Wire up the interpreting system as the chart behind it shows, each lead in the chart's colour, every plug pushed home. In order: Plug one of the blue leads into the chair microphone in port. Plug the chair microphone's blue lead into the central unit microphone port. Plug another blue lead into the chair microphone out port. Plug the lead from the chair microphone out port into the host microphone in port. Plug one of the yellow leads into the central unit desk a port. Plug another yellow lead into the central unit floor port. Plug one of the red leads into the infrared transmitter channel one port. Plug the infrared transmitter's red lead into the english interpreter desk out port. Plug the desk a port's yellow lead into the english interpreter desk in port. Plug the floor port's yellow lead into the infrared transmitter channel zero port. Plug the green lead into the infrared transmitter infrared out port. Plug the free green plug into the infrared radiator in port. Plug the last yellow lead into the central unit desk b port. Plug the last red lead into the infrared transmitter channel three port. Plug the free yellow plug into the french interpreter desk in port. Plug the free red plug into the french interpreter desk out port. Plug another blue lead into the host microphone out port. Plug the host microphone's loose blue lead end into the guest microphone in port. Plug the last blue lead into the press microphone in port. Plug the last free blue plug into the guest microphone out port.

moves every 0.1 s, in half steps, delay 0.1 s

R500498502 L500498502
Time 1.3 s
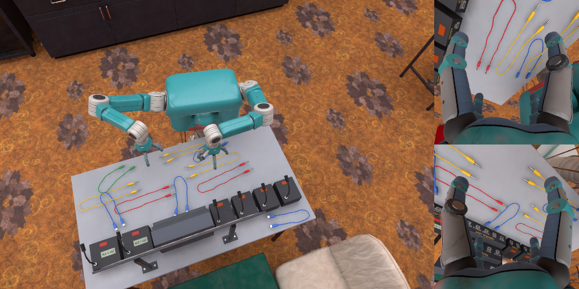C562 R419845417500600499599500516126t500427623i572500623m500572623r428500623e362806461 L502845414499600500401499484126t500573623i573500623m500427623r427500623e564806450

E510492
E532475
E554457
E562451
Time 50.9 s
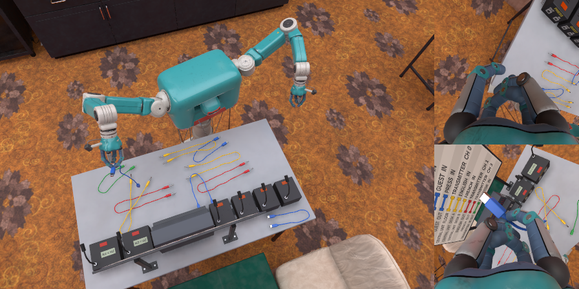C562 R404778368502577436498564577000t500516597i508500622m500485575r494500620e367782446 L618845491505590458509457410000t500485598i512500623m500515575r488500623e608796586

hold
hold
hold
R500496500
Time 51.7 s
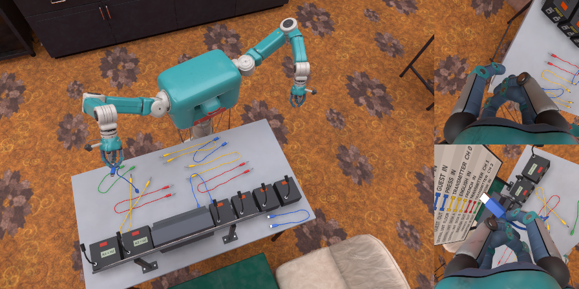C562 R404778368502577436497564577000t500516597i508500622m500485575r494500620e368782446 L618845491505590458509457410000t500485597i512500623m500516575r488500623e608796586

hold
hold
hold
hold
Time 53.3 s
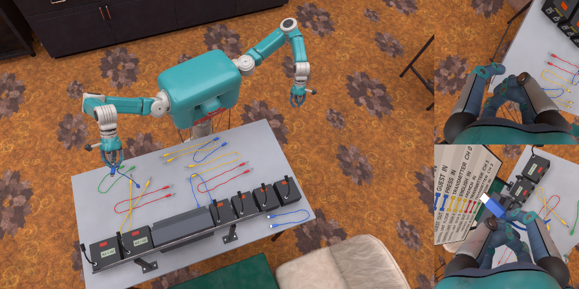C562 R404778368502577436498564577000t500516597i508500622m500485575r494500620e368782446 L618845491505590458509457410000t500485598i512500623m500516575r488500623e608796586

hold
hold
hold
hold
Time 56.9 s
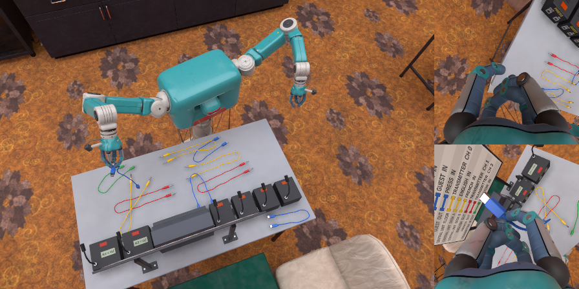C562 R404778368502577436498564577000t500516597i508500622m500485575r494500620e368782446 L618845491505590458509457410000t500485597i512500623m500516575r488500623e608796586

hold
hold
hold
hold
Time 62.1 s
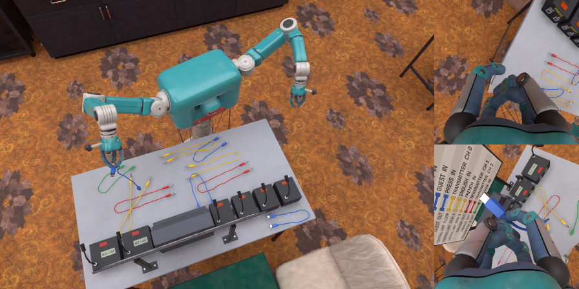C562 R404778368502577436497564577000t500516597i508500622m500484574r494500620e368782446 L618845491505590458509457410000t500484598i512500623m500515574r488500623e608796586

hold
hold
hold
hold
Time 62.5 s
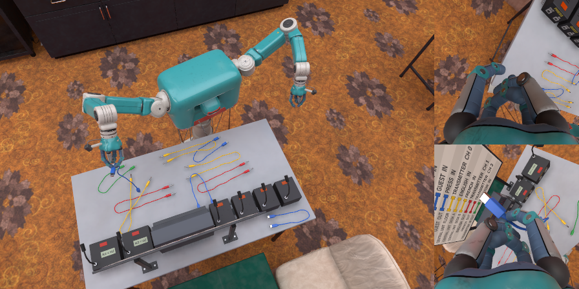C562 R404778368502577436497564577000t500516597i508500622m500485575r494500620e368782446 L618845491505590458509457410000t500484598i512500623m500516574r488500623e608796586

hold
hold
Re498510487
Re497524470
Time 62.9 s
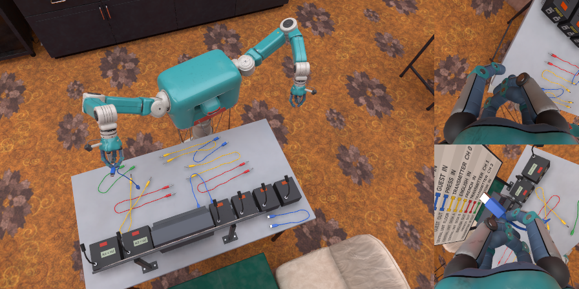C562 R404778368502577436497564577000t500516597i508500622m500485574r494500620e368782446 L618845491505590458509457410000t500484597i512500623m500515575r488500623e608796586

Re498532461
Re501528463
Re502522473
Re502516480
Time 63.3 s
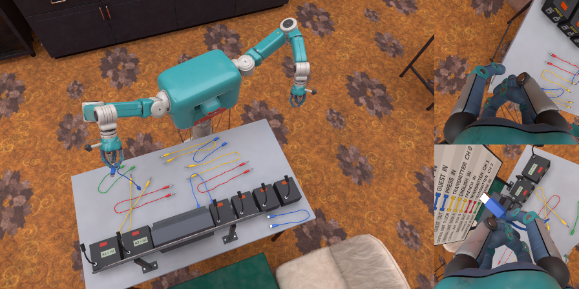C562 R404778368503577436498564577000t500516597i508500622m500484574r494500620e367788439 L618845491505590458509457410000t500484598i512500623m500516574r488500623e608796586

hold
Re502508489 Lm500501504
hold
hold
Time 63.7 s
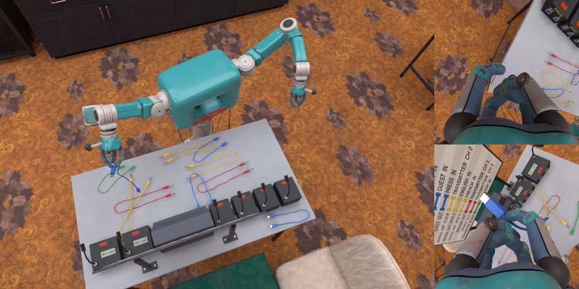C562 R404778368502577436498564577000t500516597i508500622m500485574r494500620e368790436 L618844491505590458509457410000t500484597i512500623m500515574r488500623e608796586

Re501506494
hold
hold
hold
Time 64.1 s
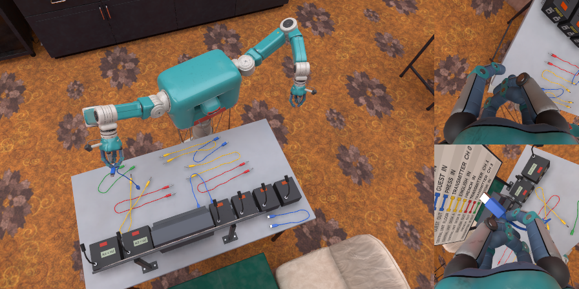C562 R404778368502577436498564577000t500516597i508500622m500485574r494500620e368791435 L618845491505590458509457410000t500484598i512500623m500515574r488500623e608796586

hold
Re501506494
hold
hold
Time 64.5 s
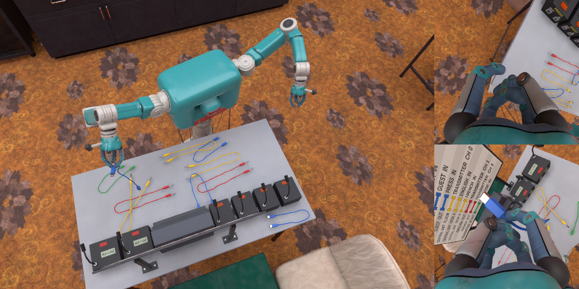C562 R404778368502577436497564577000t500516597i508500622m500484574r494500620e368791435 L618845491505590458509457410000t500484598i512500623m500516574r488500623e608796586

hold
hold
hold
hold
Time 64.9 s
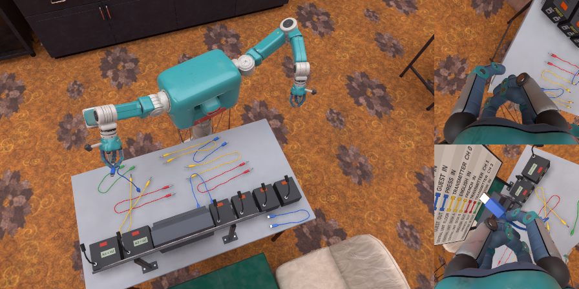C562 R404778368502577436498564577000t500516597i508500622m500485574r494500620e368792434 L618845491505590458509457410000t500484597i512500623m500515574r488500623e608796586

Re500506493
hold
hold
hold
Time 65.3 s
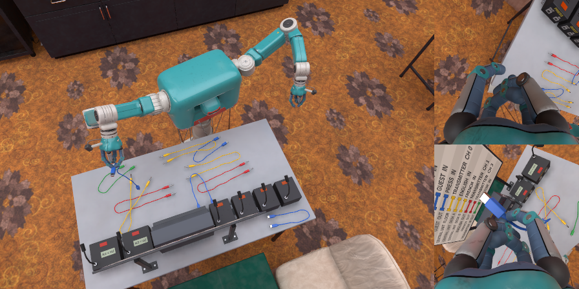C562 R405778368502577436497564577000t500516597i508500622m500485574r494500620e368792434 L618845491505590458509457410000t500484598i512500623m500515574r488500623e608796586

hold
hold
hold
hold
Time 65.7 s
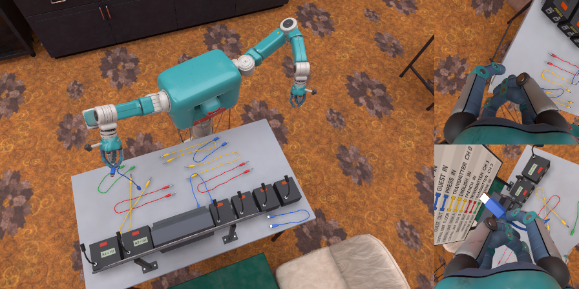C562 R404778368502577436498564577000t500516597i508500622m500484574r494500620e368792434 L618845491505590458509457410000t500484597i512500623m500515574r488500623e608796586

hold
hold
hold
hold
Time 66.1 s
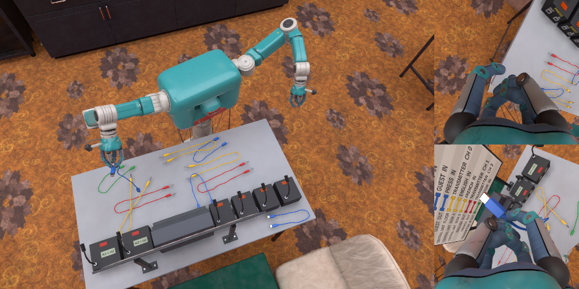C562 R404778368502577436498564577000t500516597i508500622m500485574r494500620e368792434 L618845491505590458509457410000t500484598i512500623m500515574r488500623e608796586

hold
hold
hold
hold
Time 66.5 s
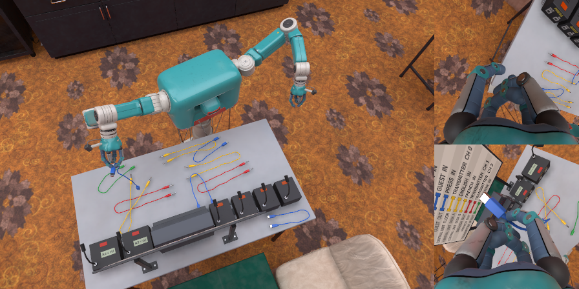C562 R404778368502577436498564577000t500516597i508500622m500485574r494500620e368792434 L618845491505590458509457410000t500484598i512500623m500516574r488500623e608796586

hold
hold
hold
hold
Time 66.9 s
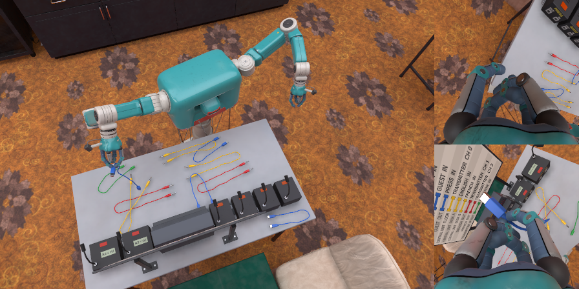C562 R404778368502577436498564577000t500516597i508500622m500484574r494500620e368792434 L618845491505590458509457410000t500484597i512500623m500515574r488500623e608796586

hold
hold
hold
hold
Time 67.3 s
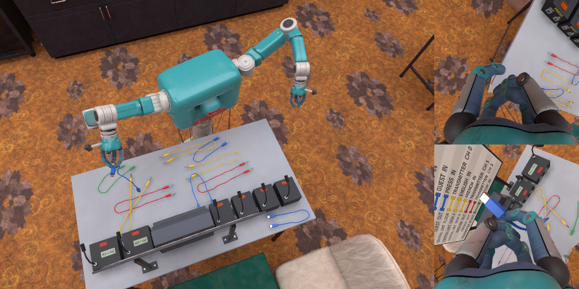C562 R404778368502577436498564577000t500516597i508500622m500485574r494500620e369792434 L618845491505590458509457410000t500484598i512500623m500515574r488500623e608796586

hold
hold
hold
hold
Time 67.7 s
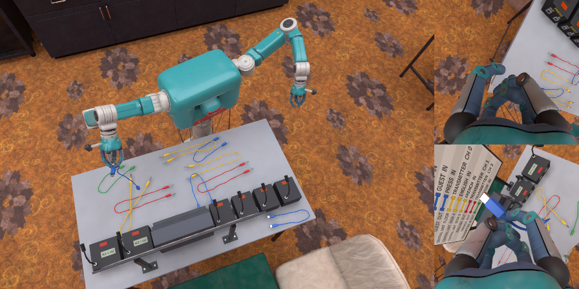C562 R404778368502577436498564577000t500516597i508500622m500485574r494500620e369792434 L618845491505590458509457410000t500484597i512500623m500515574r488500623e608796586

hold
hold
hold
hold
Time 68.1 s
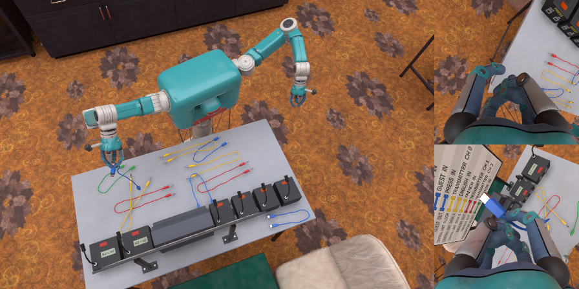C562 R404778368502577436498564577000t500516597i508500622m500484574r494500620e369792434 L618845491505590458509457410000t500484598i512500623m500515574r488500623e608796586

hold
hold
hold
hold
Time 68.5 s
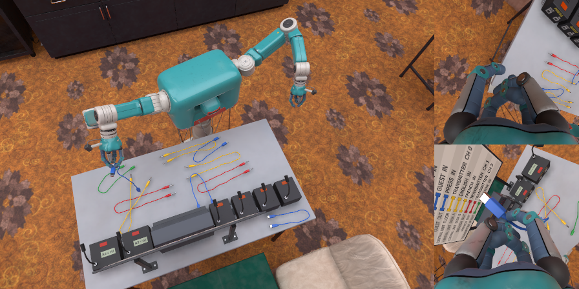C562 R404778368502577436498564577000t500516597i508500622m500485574r494500620e369792434 L618845491505590458509457410000t500484598i512500623m500516574r488500623e608796586

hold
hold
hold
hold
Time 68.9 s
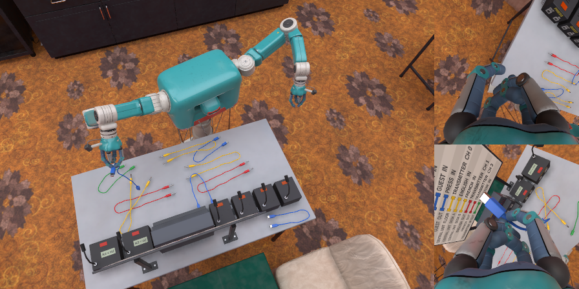C562 R404778368502577436498564577000t500516597i508500622m500485574r494500620e369792434 L618845491505590458509457410000t500484597i512500623m500515574r488500623e608796586

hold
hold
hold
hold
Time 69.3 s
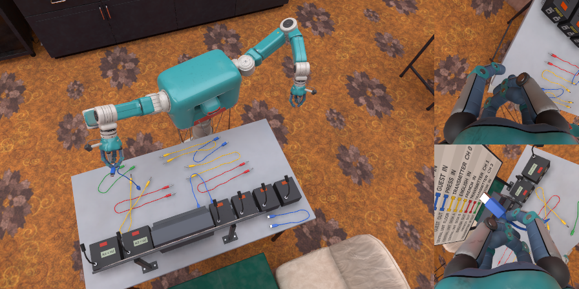C562 R404778368502577436498564577000t500516597i508500622m500484574r494500620e368792434 L618845491505590458509457410000t500484598i512500623m500515574r488500623e608796586

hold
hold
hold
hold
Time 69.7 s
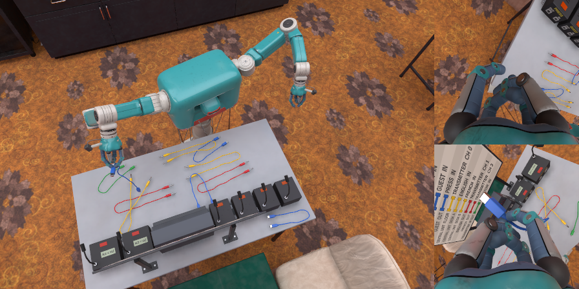C562 R404778368502577436498564577000t500516597i508500622m500485574r494500620e368792434 L618845491505590458509457410000t500484597i512500623m500515574r488500623e608796586

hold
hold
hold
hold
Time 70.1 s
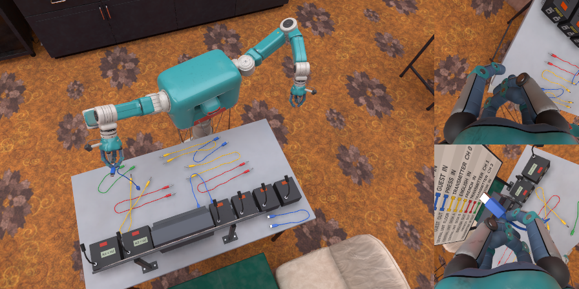C562 R404778368502577436498564577000t500516597i508500622m500485574r494500620e368792434 L618845491505590458509457410000t500484597i512500623m500515574r488500623e608796586

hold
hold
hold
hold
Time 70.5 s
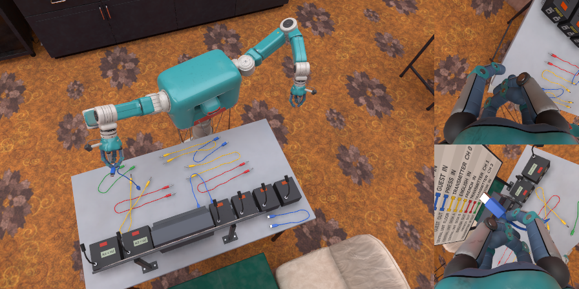C562 R404778368502577436498564577000t500516597i508500622m500484574r494500620e368792434 L618845491505590458509457410000t500484598i512500623m500516573r488500623e608796586

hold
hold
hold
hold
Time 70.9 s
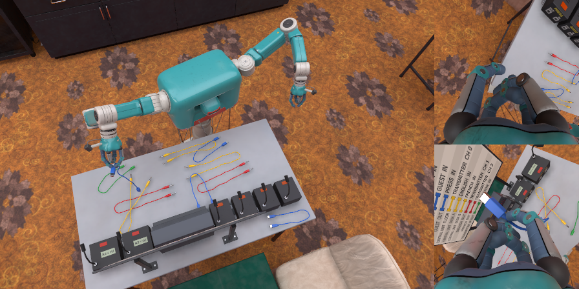C562 R404778368502577436498564577000t500516597i508500622m500485574r494500620e368792434 L618845491505590458509457410000t500484597i512500623m500515574r488500623e608796586

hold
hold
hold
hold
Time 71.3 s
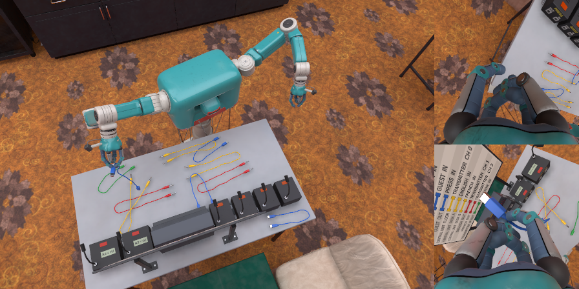C562 R404778368502577436498564577000t500516597i508500622m500485574r494500620e368792434 L618845491505590458509457410000t500484598i512500623m500515574r488500623e608796586

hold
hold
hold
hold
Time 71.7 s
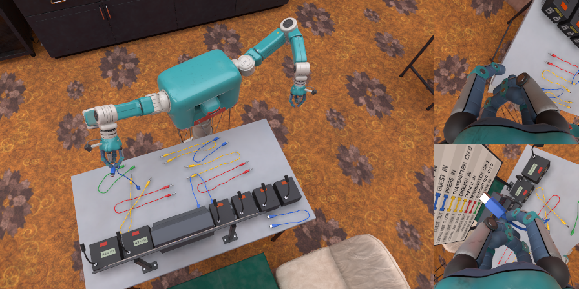C562 R404778368502577436498564577000t500516597i508500622m500484574r494500620e368792434 L618845491505590458509457410000t500484597i512500623m500515574r488500623e608796586

Re499498506 Lm500502504
hold
R499498502497496501500
R499508502491480499500
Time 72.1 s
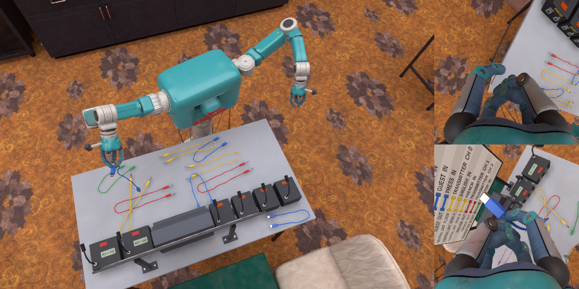C562 R404778368503576436497564576000t500516597i508500622m500485574r494500620e368792434 L618845491505590458509457410000t500484597i512500623m500515574r488500623e608796586

R502516504485460498500e472564492
R513524510481446496500e473584484
R540530515475430492500
R564534522475424487500
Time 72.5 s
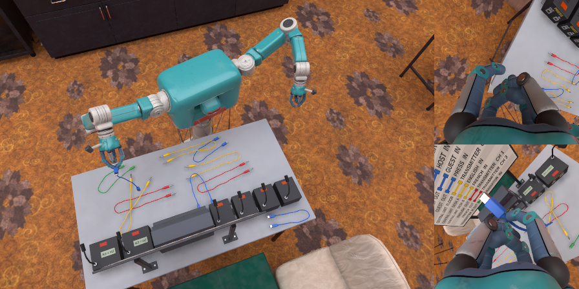C562 R407782369524569431478573565000t500516597i508500622m500485574r494500620e364801433 L618844491505590458509457410000t500484598i512500623m500516573r488500623e608796586

R578532530477426484500
R596530539479426480500
R613532542483428478500
R619530543486432477500
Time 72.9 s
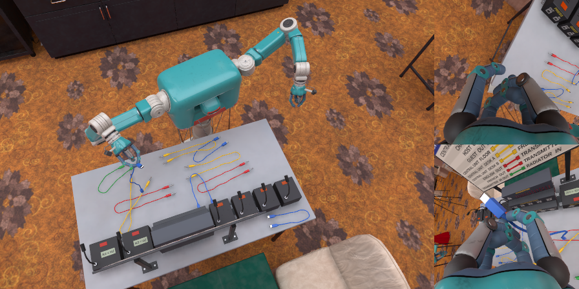C562 R427789376566552446460585533000t500516597i508500622m500484574r494500620e362821429 L618845491505590458509457410000t500484597i512500623m500515574r488500623e608796586

R619526543488438477500
R619522543492446479500
R620518544496458484500
R620508544499478490500
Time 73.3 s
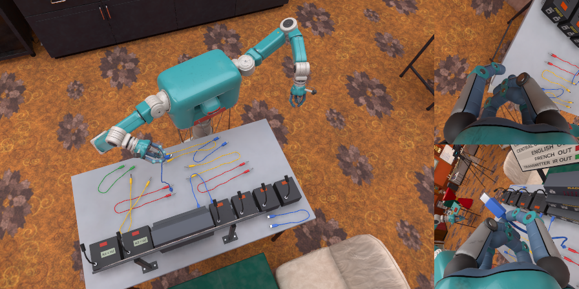C562 R453795386590536477465593508000t500516597i508500622m500485574r494500620e367832423 L618845491505590458509457410000t500484598i512500623m500516574r488500623e608796586

R619500543500494496500
R605498539499500497500
R591498536499502497500
R584498531e530442476
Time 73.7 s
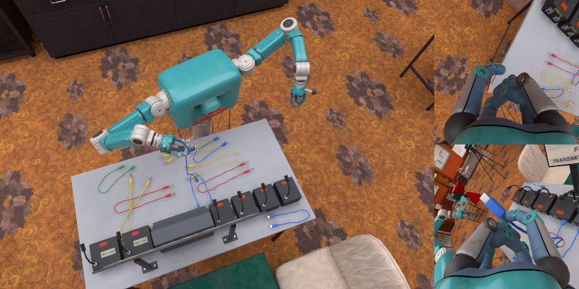C562 R478795396593533483468594505000t500516597i508500622m500485574r494500620e371822418 L618845491505590458509457410000t500484597i512500623m500515574r488500623e608796586

R583498529501502498500e554466456
R586498528501502498500e569484443
R597498532e592494432
R608496541499502497500
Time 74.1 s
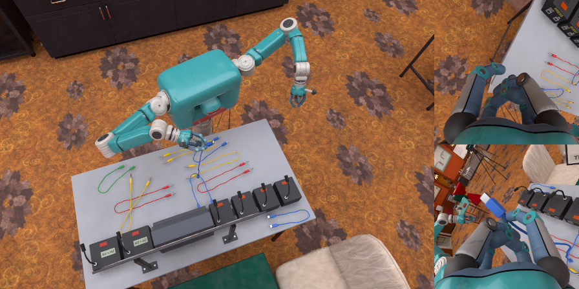C562 R497796402593532483469595506000t500516597i508500622m500484574r494500620e381813410 L618844491505590458509457410000t500484597i512500623m500515574r488500623e608796586

R619496546
R621496547499500497500
R621496547499500497500
R619496546
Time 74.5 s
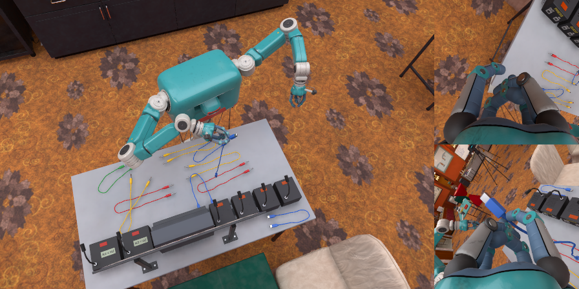C562 R523796412594531483470595506000t500516597i508500622m500485574r494500620e410812396 L618845491505590458510457410000t500484598i512500623m500516573r488500623e608796586

R621498547499500497500
R621498547
R621498547499500497500e627488522
R621496547499502495500e620488532
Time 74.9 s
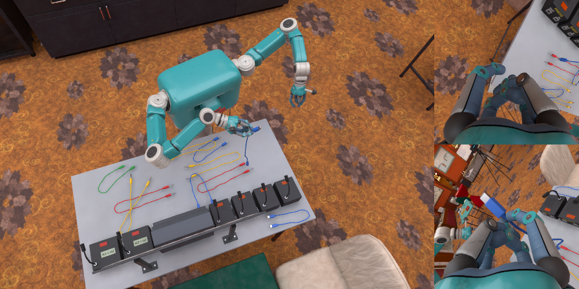C562 R550796422594529483471596505000t500516597i508500622m500484574r494500620e441810395 L618845491505590458509457410000t500484597i512500623m500515574r488500623e608796586

R609496544e604490537
R592498537499500497500
R570498528
R550498521499500497500
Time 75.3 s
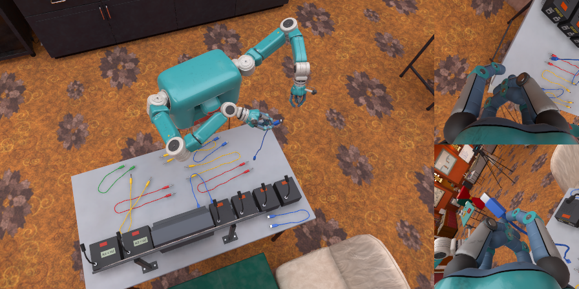C562 R572796430595527482473596505000t500516597i508500622m500484574r494500620e464808402 L618845491505590458510457410000t500484597i512500623m500516574r488500623e608796586

R530520513
R510554506
R499588502502502501500
R496608500501508505500
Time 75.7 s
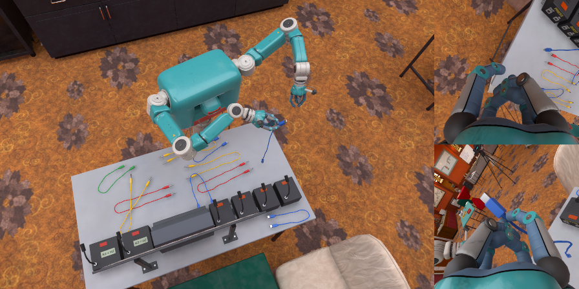C562 R578804432595527482474596505000t500516597i508500622m500485574r494500620e470811405 L618845491505590458509457410000t500484597i512500623m500515574r488500623e608796586

R487616499503516511500e501560498
R472614500504522516500e498550499
R453606497505528519500e497542501
R435594491507530520500e489536496
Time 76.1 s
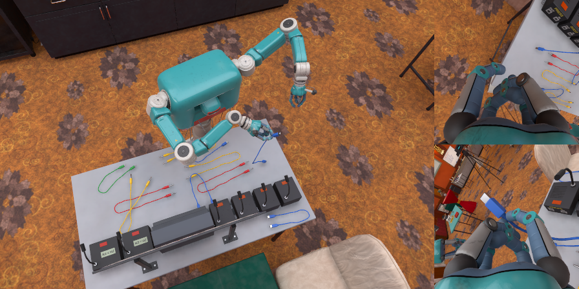C562 R574829432589536471466593511000t500516597i508500622m500484574r494500620e470825405 L618845491505590458509457410000t500484597i512500623m500515574r488500623e608796586

R419584487509530520500
R410578486511530521500
R406574486511532521500
R406572486511532521500e470516487
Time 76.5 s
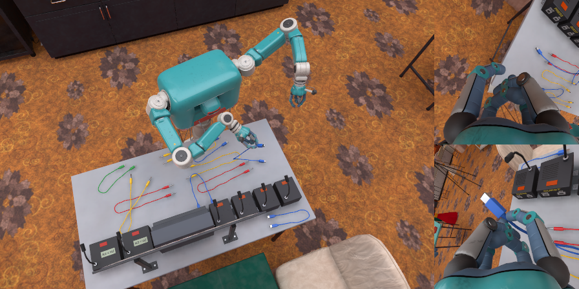C562 R556848428574550455457586527000t500516597i508500622m500484574r494500620e466833403 L618845491505591458509457410000t500484598i512500623m500516573r488500623e608796586

R406572486512530519500e467478480
R407572484513530517500e467456478
R407572484516530516500e470464484
R407570484518532517500e467484485
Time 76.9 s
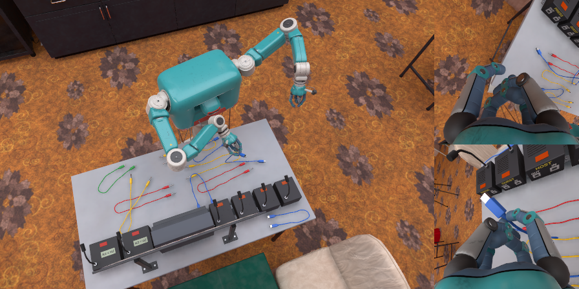C562 R535865425555563446455577544000t500516597i508500622m500485574r494500620e459831399 L618845491505590458509457410000t500484597i512500623m500515574r488500623e608796586

R407572484519532516500e465498488
R407574484517530515500e458516489
R412576475518530513500e443532487
R422580463521530512500
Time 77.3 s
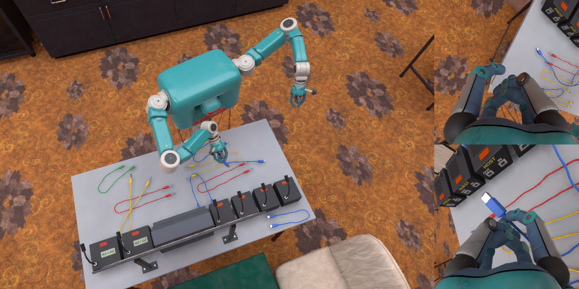C562 R515882421535576445459565564000t500516597i508500622m500484574r494500620e451830396 L618845491505590458509457410000t500484597i512500623m500516573r488500623e608796586

R448578443519528511500
R478576424516524508500
R504568416511518504500
R520556416505510503500
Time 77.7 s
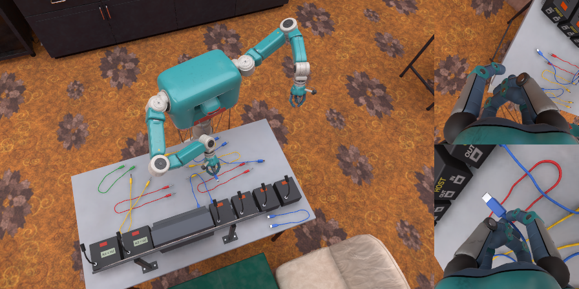C562 R505900407519585450470553579000t500516597i508500622m500484574r494500620e437838395 L618845491505590458509457410000t500484597i512500623m500515574r488500623e608796586

R523540430
R519528449e502504501
R510514471
R504502489
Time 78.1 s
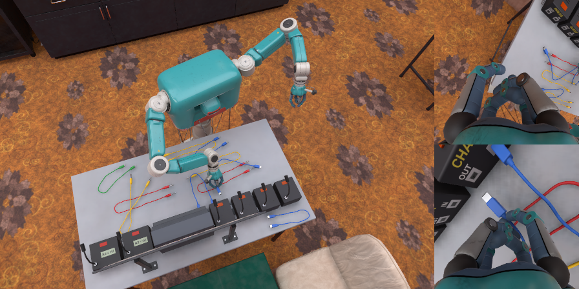C562 R509908393516586451471552581000t500516597i508500622m500485574r494500620e436841395 L618844491505590458509457410000t500484597i512500623m500515574r488500623e608796586

hold
hold
R500498500499502502500
R509500489498508520500
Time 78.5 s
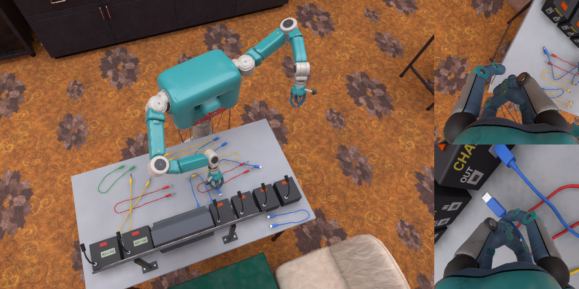C562 R510909392516585451471552580000t500516597i508500622m500484574r494500620e436841395 L618845491505590458509457410000t500484598i512500623m500516573r488500623e608796586

R517502475495514536500
R519500472495512532500
R514498476497506517500
R505496484
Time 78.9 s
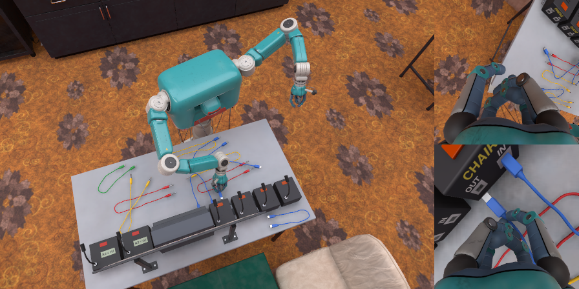C562 R513909387495585448468548581000t500516597i508500622m500484573r494500620e448840397 L619845491505590458510457410000t500484597i512500623m500515574r488500623e608796586

hold
hold
hold
R501500498
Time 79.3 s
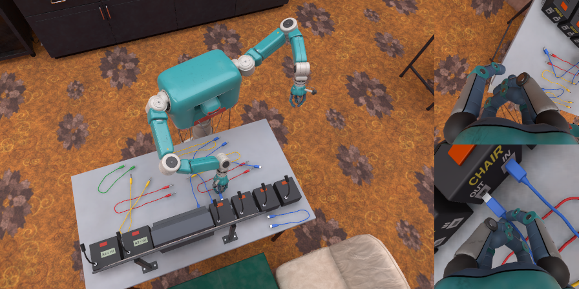C562 R513909386494585448467548581000t500516597i508500622m500485574r494500620e449840398 L618845491505590458509457410000t500484597i512500623m500516573r488500623e608796586

R500500496499502502500
R501498494
R503498495
R503498495
